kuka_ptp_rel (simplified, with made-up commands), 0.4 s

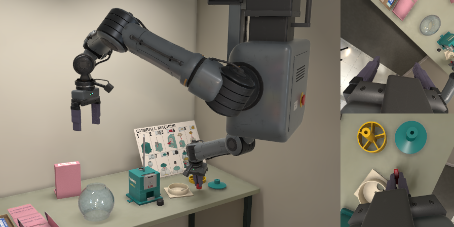R joints 19 10 23 52 34 -58 33, 451 -575 51, 2 -37 -93, -100 -2 -2, 11. L joints 118 8 -125 70 -71 36 149, 595 109 493, 0 0 -100, 0 -100 0, 94. Torso joints 637. Base. Camera -293 1238 864, 44 -87 -23, -89 -45 1

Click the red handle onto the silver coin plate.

R: PTP_REL {A1 -10.95, A2 -4.06, A3 3.05, A4 20.31, A5 -15.04, A6 -0.51, A7 -12.75}
R: GRIP(0.0)
L: PTP_REL {A1 0.00, A2 -0.04, A3 -0.01, A4 -0.08, A5 0.00, A6 0.03, A7 -0.03}
